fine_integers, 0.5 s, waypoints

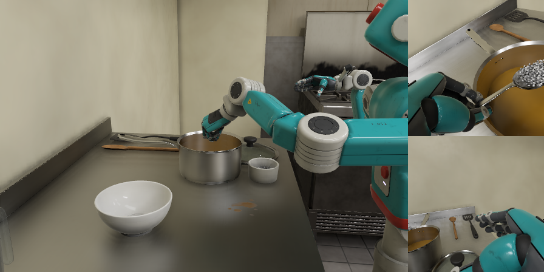R 210 -289 205, 67 61 -41, 73 -62 28, 63, tips 10 -8 81, 14 69 82, 3 70 83, -8 70 80, -19 69 68. L 463 -54 129, -4 -47 -88, -100 -1 5, 0, tips 11 -26 82, 13 -33 81, 3 -23 59, -7 -27 71, -12 -22 41. Camera 396 754 396, 11 -94 -31, -99 -11 0
20952,-28927,20515,-21334,-12365,-15508,6340,983,-762,8133,1394,6941,8211,259,6984,8272,-829,7005,8029,-1856,6865,6761,46259,-5447,12880,19497,-19127,4343,0,1053,-2638,8220,1269,-3286,8106,346,-2324,5861,-691,-2705,7088,-1201,-2215,4115

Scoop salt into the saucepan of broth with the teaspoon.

20949,-28895,20523,-21331,-12382,-15517,6340,982,-760,8133,1394,6941,8212,259,6984,8273,-830,7005,8029,-1856,6864,6762,46391,-5505,13807,21351,-22230,3040,0,1050,-3166,8051,1290,-2664,7804,376,-2535,6322,-689,-2584,6992,-1196,-2216,4107
